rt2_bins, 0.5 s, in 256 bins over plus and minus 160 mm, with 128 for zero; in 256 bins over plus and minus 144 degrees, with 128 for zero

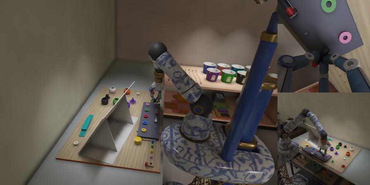R 271 -401 89, 1 0 -100, 48 -88 1, 6, tips 0 -18 146, 5 5 145, -7 4 145. Base. Camera 291 823 787, 8 -88 -47, -99 -12 6

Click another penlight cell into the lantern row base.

0 126 213 128 128 128 160 254 128 128 128 128 128 128 128 128 128 128 128 128
